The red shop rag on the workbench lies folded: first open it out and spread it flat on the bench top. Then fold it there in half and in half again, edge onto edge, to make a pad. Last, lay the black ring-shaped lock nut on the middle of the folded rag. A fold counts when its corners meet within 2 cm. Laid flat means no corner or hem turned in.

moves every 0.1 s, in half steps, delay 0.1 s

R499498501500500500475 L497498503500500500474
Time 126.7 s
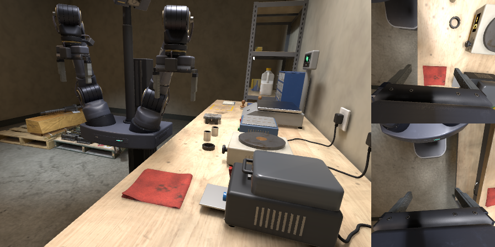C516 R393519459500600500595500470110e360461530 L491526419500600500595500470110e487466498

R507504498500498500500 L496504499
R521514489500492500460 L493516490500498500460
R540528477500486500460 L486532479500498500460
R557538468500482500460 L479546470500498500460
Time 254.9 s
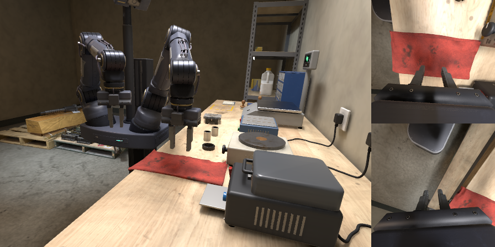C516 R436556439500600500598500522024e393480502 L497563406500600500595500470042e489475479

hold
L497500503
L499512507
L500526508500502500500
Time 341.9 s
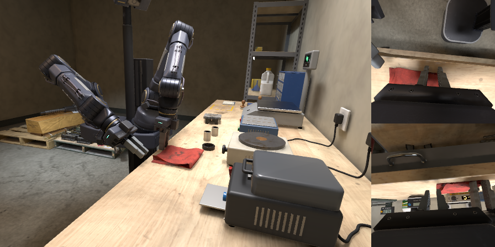C516 R467572413577559476530500595017e367508474 L480578443490599502529501596022e492467500

L510498498
L508498500
hold
L501498501
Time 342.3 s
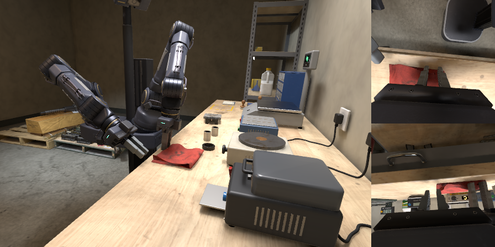C516 R467572413577558476530500595017e367508474 L482578442490599502529501596022e492467500

hold
hold
L499496501
L499492501
L501492499
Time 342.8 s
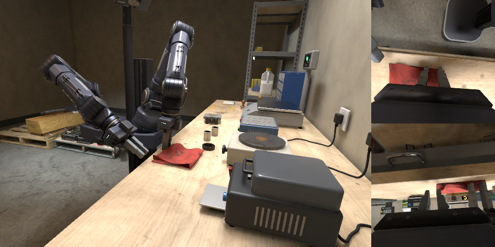C516 R467572413577558476530500595017e367508474 L482577442490599502529501596022e492467500

L504496498
hold
L501498501
hold
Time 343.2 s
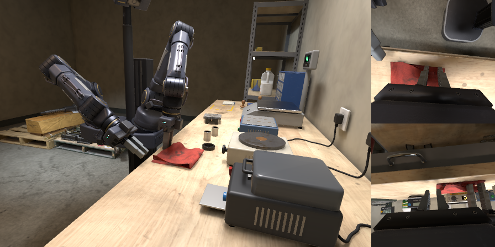C516 R467572413577558476530500595017e367508474 L483577441490599502529501596022e492467500

hold
L497500500500498500492
L497500497500500500490
L498498496500500500490
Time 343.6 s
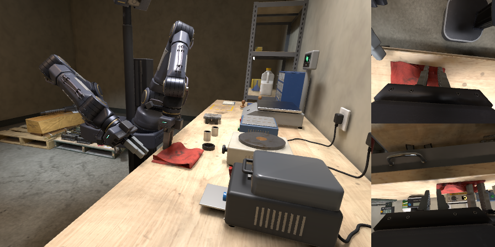C516 R467572413577558476530500595017e367508474 L483577441490599502528501596022e492467500

L497498497
L497498500500500500497
L499500501
hold
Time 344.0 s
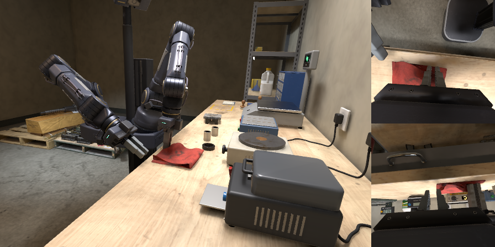C516 R467572413577558476530500595017e367508474 L483577440489599502528501596008e493468499

hold
hold
R494498492 L499496501504500498505
R491500481 L499496499510502495510
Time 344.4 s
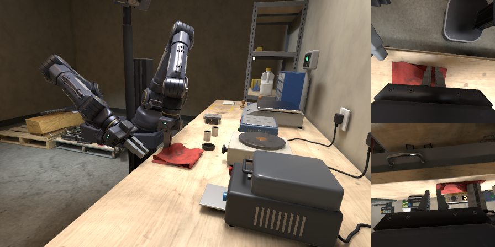C516 R467572413577558476530500595017e367508474 L483577440490599503528500596008e493468498

R491502475 L497498494514502494500
R491502475 L496498496517502494500
R492502479 L499498499520502494500
R494500486 L499500501520502494500e510520463
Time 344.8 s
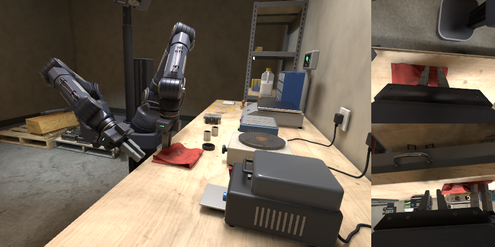C516 R466572407577559476530500595017e367511473 L482577439494599514530488595018e493470493

R497498494 L500502503
R497498500 L500504503504500498500
hold
hold
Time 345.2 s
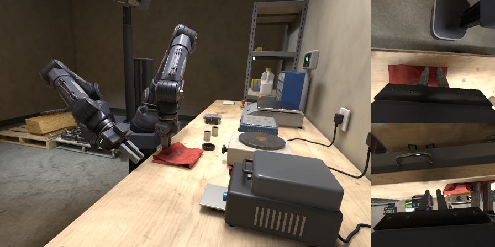C516 R465573405577558476530500595017e367512472 L483578439496598522530480593018e495473488

hold
L500500503500512503497
L501500501499522507500
L501500501499526507497
L501500501499526504497
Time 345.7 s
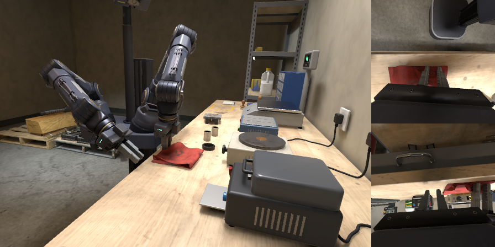C516 R465573405577558476530500595017e367512472 L483578439496598522540482590018e495473488

L501500501500518503500
L500498503499506501500
hold
hold
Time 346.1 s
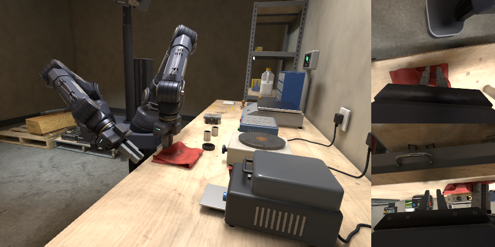C516 R465573405577558476530500595017e367512472 L484578438496598521549483585015e495473488

hold
hold
L497500503494490497500
L496502502490480496500
L496500502490478496500
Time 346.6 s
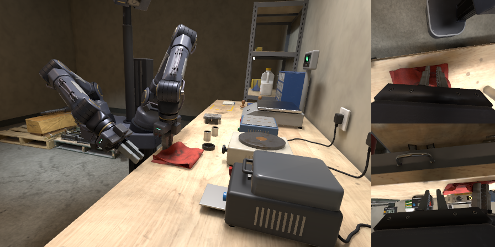C516 R465573405577558476530500595017e367512472 L483578438496598518545485588015e495472490

R499498501 L497500500491480495496
L497500500
L497500500499496499492
L497500497500500500492
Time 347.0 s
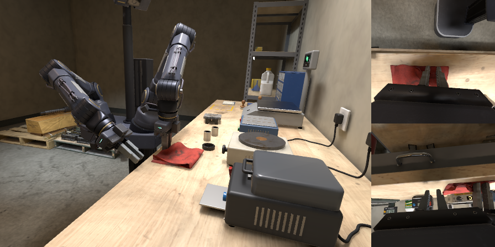C516 R465573405577558476530500595017e367512472 L483578438497599513534488593015e494471491

hold
L497500500
L497500500
hold
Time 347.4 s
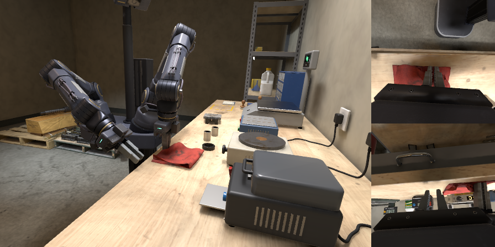C516 R465573405577558476530500595017e367512472 L483578438497599514534488593005e494471490

hold
hold
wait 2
L499500501485498505500
L500500503473498508500
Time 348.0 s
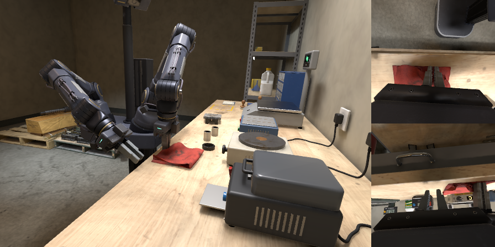C516 R465573405577559476530500595017e367512472 L482578437496599509534493594005e494471492

L500500506480498506500
L499500504493500502506
hold
L499500504500500500511
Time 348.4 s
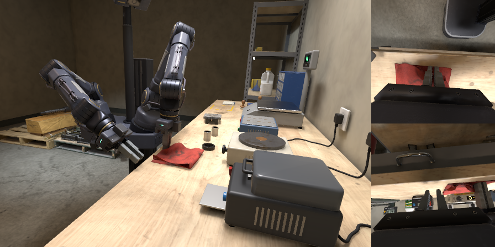C516 R465573405577558476530500595017e367512472 L482578437493600501534502594009e493469496

L500500506500498500500
L502500507500496500505
L500500508
L500500508500498500505
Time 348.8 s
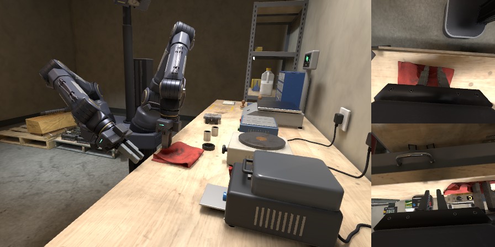C516 R465573405577558476530500595017e367512472 L483578438493600500532502595020e493469497

L502500510500496500500
L502500510500496500505
L500500508500496500500
L500500508501496501504
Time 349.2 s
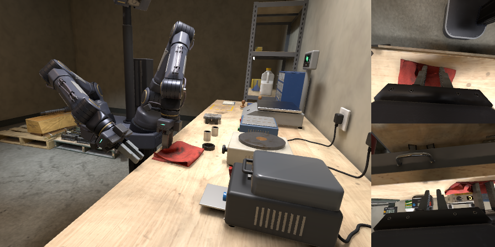C516 R465573405577558476530500595017e367512472 L483578439493600500530502595030e493468498

L499500510
L500500508500496500500
L499500507
L497500506501496499500
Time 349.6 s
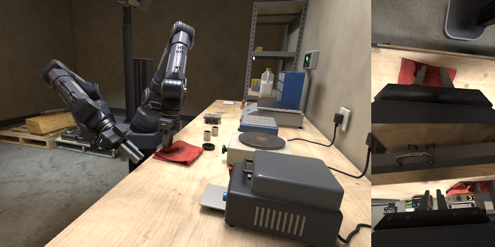C516 R465573405577558476530500595017e367512472 L483578440493600500527502596034e493468499

hold
L497500503500500500500
hold
hold
L497488503
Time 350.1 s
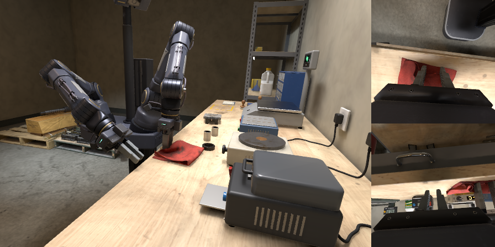C516 R465573405577558476530500595017e367512472 L483578440493600501526501596034e493468499

L496474504500500500508
L495462509
L493454513500500500520
L492446517
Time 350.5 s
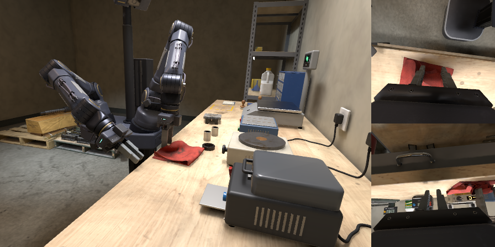C516 R465573405577558476530500595017e367512472 L483573442493600501526501596048e491466502

L489444520500500500506
L492454517
L493468513
L496482507
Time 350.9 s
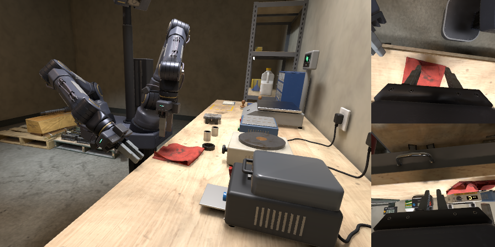C516 R465573405577558476530500595017e367512472 L481562445493600501526501596060e488463511

hold
hold
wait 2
R499496504 L500498508500504497497
R499496507500502500503 L502496513501510490495
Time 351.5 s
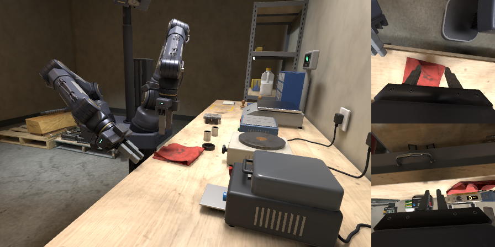C516 R465573405577558476530500595017e367512472 L481561445493600501527501596060e487463513

R498494511 L501496520499516483500
R498494514 L501496523501520479500
R496494513500502503500 L502496527501524476493
R499494513 L504496528502524474492
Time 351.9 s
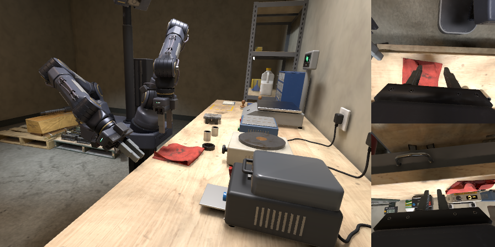C516 R465572407577559475531500595020e367510473 L481561449507600501539496592051e486462516

R499492513 L503496530502524474500
R498494514500502500503 L504496528500526473496
R498492514 L504496528500526473500
R499494516501502501500 L503496530502526474497
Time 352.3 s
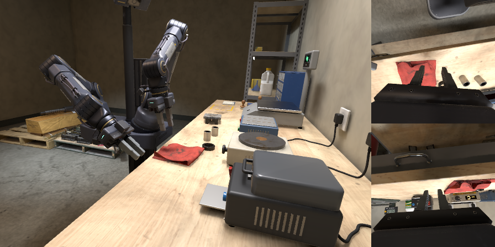C516 R465571409576560474533500595023e366507475 L482560455526597499554487583043e486462520

R499494516 L501496525502524474500
R501494517500502503500 L499498521501524476500
R502496518 L499502518502524474500
R505498521500504500500 L498504514502524474497
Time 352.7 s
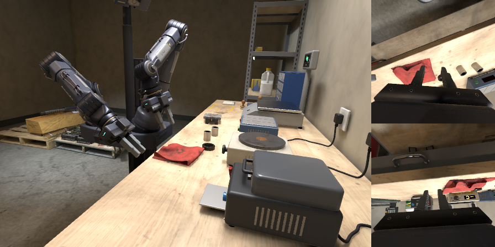C516 R465570412575561473534500594023e367503476 L483560460543590493565475572040e486462521

R507500522501504501500 L497506509502526474500
R508498524500504503500 L497506506501524476500
R508498524 L496506504501524476500
R507500522501504501500 L496506504502524474497
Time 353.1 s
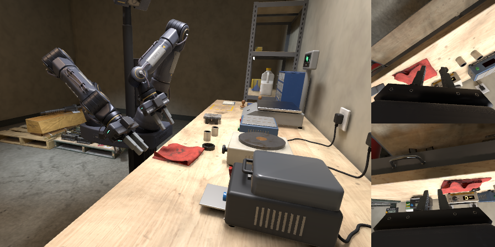C516 R467570416573562472536500593023e368500478 L483561461556582486570462560037e487463516

R508500524501504501500 L496508504502524474500
R509498525500504503500 L496508504502526474500
R508500527500504503500 L496506504502526474500
R509498525 L496506504500526473500e500522421
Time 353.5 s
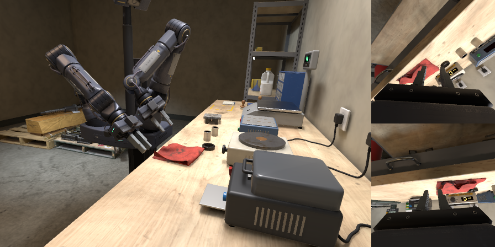C516 R469570421571563470539500592023e372495481 L482563461568569474572446544034e488465500

R508502521501504501500 L496506504499524475500
R511504521 L496506504501524476497
R516508512 L496504504501524476500
R518514501 L497504503502522477500
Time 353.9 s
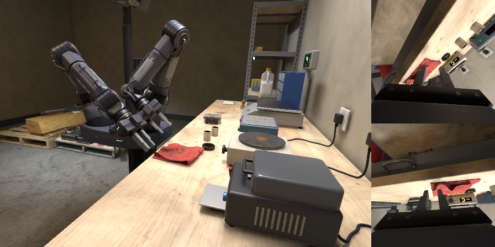C516 R471571426570564469541500591023e375494483 L481565462573556461568433531034e485471483

R518516495 L497504500501516482500
R513510495 L497500500501510487500
R506504500499500501500
hold
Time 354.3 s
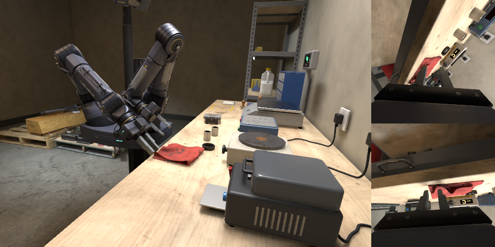C516 R475574424570564469541500591023e379496482 L481566461575547453562425523031e481475474

hold
L499500501
hold
R501502501
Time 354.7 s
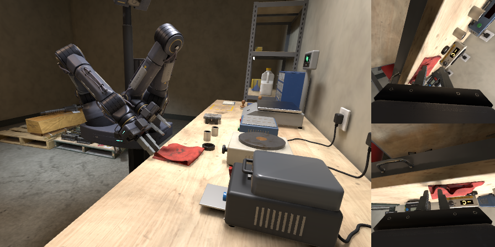C516 R475574424570564468541500591023e379496482 L481566461575547453562425523031e481475474

R504504501500500500477
R503502500
hold
R499498501
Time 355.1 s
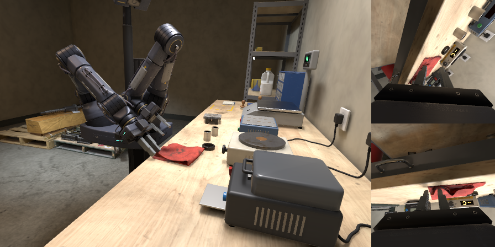C516 R476575424570564469541500591023e380497482 L481566461575547453562425524031e481475474

hold
hold
hold
hold
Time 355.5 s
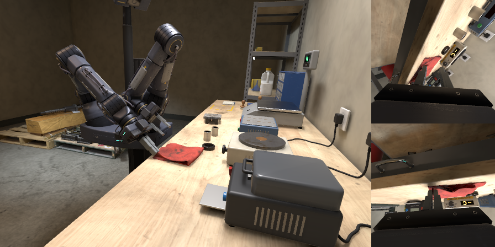C516 R476575424570564468541500591002e380497482 L481566461575547453562425524031e481475474

R499496501501500499500
R499492501506500497500
R499486501513498495500
R500478500521496492500
R500472500529496489500
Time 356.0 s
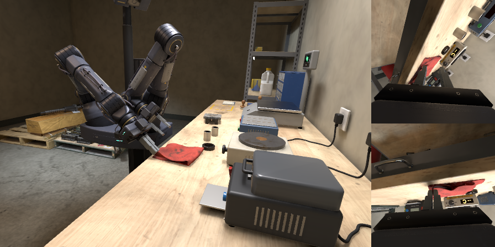C516 R476573424572565473540493591002e377499480 L481566461575547453562425524031e481475474

R501470499533496487500
R503468500533494487500
R504468498535494486500
R506470497535494486500
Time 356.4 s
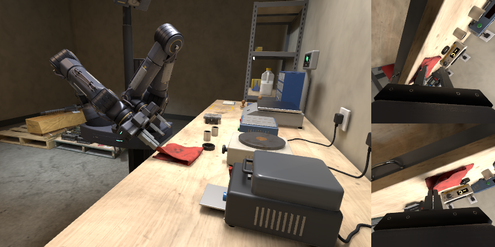C516 R476567423578562492535468588002e375505476 L481566461575547453562425523031e481475474

R505472494532494486500
R507474495529494489500
R506478497524496492500
R504484501517498494500
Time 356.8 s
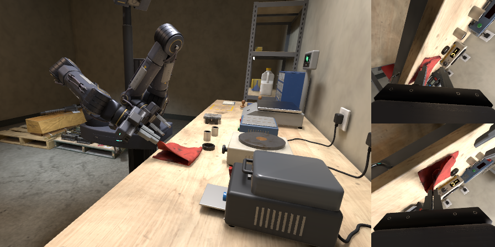C516 R478562422583555509528445579002e378513473 L481566461575547453562425523031e481475474

hold
R499496501
hold
hold
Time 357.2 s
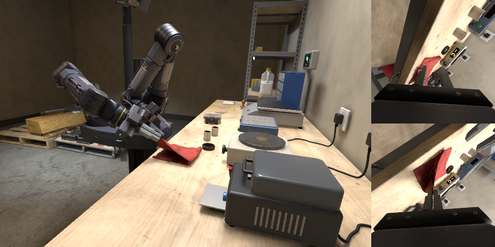C516 R478560421584553512527440576002e379514473 L481566461575547453562425524031e481475474

hold
L494500489494502495500
L486504471488502489500e465532443
L477508449485502484500e440538436
R497498503501500499500 L473508434481502479500e423536439
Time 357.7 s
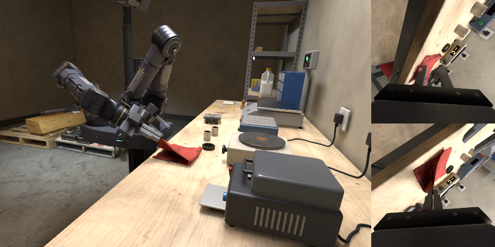C516 R478560421584553512527441576002e379514473 L479567457577541450558423527031e474481465

L475506430482502481500e422528458
L480506433484502485500e433520476
L494506442488502489500e451512488
L505506450491502492500e472506495
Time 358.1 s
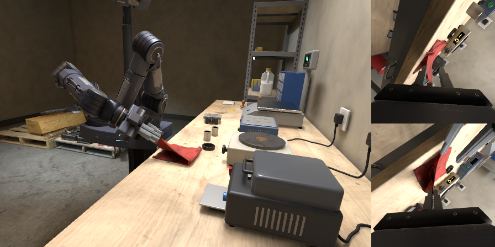C516 R478560421584552512526440576002e378514473 L475569441580524445548420536031e460486458

L518506463e496502499
L527504474
L530502482
L528502485
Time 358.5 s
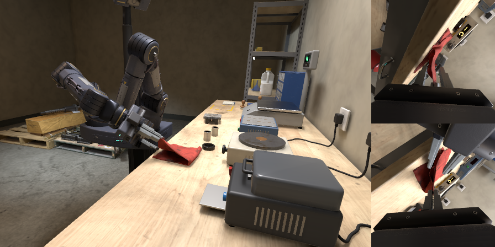C516 R478560421584553512526440576002e378514473 L480570433581520444546420538031e461486458

L515502492
L504500498
hold
hold
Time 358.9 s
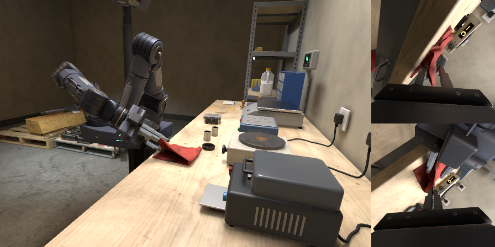C516 R478560421584553512526440576002e378514473 L483571431580521444547420538031e463486458

R503488500
R504480498
R506476497
R504478498
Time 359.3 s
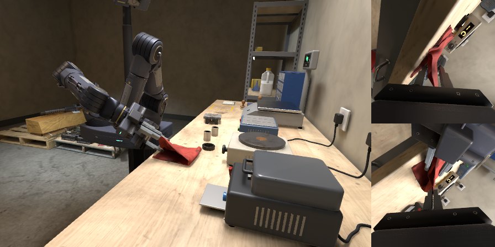C516 R479557421584553512526440576002e380514473 L483571432580521444547420538031e463486458

R503486500
hold
hold
hold
hold
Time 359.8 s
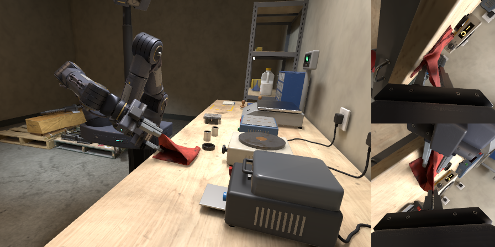C516 R480556420584553512526440576002e381514473 L483571432580521444547420538031e463486458

L506498500
L511498497
L514498494
L513498495
hold
